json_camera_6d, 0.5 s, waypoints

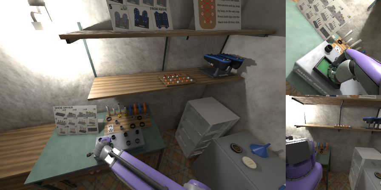R -299 427 781, 2 80 60, -31 -57 76, 2, tips 15 40 122, 24 57 122, 6 56 123, -8 29 64, -17 31 56. Base. Camera 922, 0 -80 -60
{"arm": {"position": [-0.299, 0.427, 0.781], "rotation": [-0.950, 0.206, -0.233, -0.310, -0.568, 0.762], "gripper": 0.002, "thumb": [0.015, 0.040, 0.122], "index": [0.024, 0.057, 0.122], "middle": [0.006, 0.056, 0.123], "ring": [-0.008, 0.029, 0.064], "little": [-0.017, 0.031, 0.056]}, "base": [0.000, 0.000, 0.000]}

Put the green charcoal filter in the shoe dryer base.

{"arm": {"position": [-0.299, 0.429, 0.782], "rotation": [-0.951, 0.206, -0.232, -0.310, -0.568, 0.763], "gripper": 0.008, "thumb": [0.015, 0.036, 0.121], "index": [0.024, 0.058, 0.121], "middle": [0.006, 0.060, 0.123], "ring": [-0.007, 0.029, 0.064], "little": [-0.017, 0.031, 0.057]}, "base": [0.000, 0.000, 0.000]}
